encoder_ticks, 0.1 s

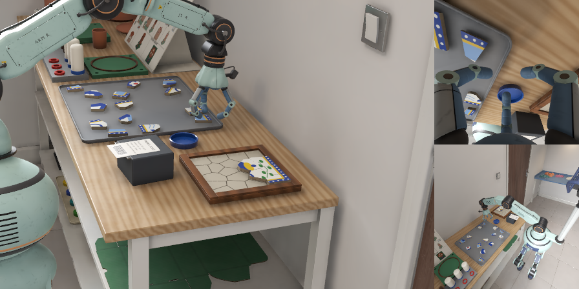R joints 83 54 58 10 73 98, 49 -628 54, -5 10 -99, -99 8 6, 53, tips 0 -34 136, 30 17 136, -30 17 136. Torso joints 144. Base. Camera -1663 17 813, 84 -33 -42, -35 -94 4
2990,2663,2713,2157,2873,3166,53,0,-34,136,30,17,136,-30,17,136,144,0,0,2048

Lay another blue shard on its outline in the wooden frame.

2935,2698,2628,2172,2935,3318,53,0,-34,136,31,16,136,-29,17,136,144,0,0,2048
